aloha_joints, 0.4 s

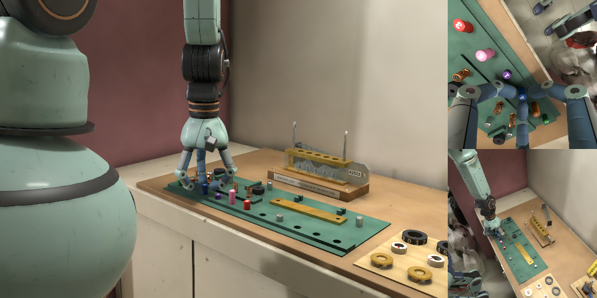R joints -14 40 128 -23 6 -79, 329 88 21, -1 -1 -100, -43 90 0, 21, tips 0 -19 132, 16 9 133, -16 9 132. Torso joints 275. Base. Camera -265 -565 341, 68 68 -26, 71 -70 1
[-0.239, 0.693, 2.233, -0.406, 0.096, -1.371, 0.15, 0.000, -0.019, 0.132, 0.016, 0.009, 0.133, -0.016, 0.009, 0.132, 0.275, 0.000, 0.000, 0.000]

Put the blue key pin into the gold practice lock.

[-0.238, 0.705, 2.229, -0.448, 0.087, -1.329, 0.06, 0.000, -0.013, 0.132, 0.009, 0.005, 0.133, -0.010, 0.006, 0.132, 0.275, 0.000, 0.000, 0.000]
